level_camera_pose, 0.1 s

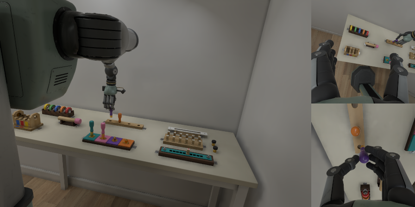R -255 397 1092, 0 100 1, -19 1 -98, 19, tips 0 -17 144, 23 13 145, 0 20 147, -23 14 145. L -731 81 913, 24 77 60, 97 -25 -7, 126, tips 0 76 145, 23 -74 147, 0 -74 147, -23 -74 147. Base. Camera 520, 3 30 95, 100 -9 0
R436599523500600501481501402019t500500500i500500500m500500500r500500500 L317520478524577560597475493126t500500500i500500500m500500500r500500500 B500500500

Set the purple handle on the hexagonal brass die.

R439596515500600501496501400004t500505498m500492498r500499500
